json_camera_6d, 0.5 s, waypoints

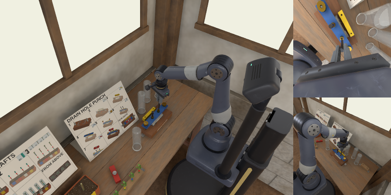R 79 18 1467, -3 69 72, -61 -58 53, 13. Base. Camera 1267, 2 -69 -73
{"arm": {"position": [0.079, 0.018, 1.467], "rotation": [-0.791, 0.430, -0.436, -0.612, -0.584, 0.533], "gripper": 0.013}, "base": [0.000, 0.000, 0.000]}

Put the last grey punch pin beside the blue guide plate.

{"arm": {"position": [0.079, 0.031, 1.479], "rotation": [-0.796, 0.427, -0.429, -0.605, -0.591, 0.533], "gripper": 0.000}, "base": [0.000, 0.000, 0.001]}
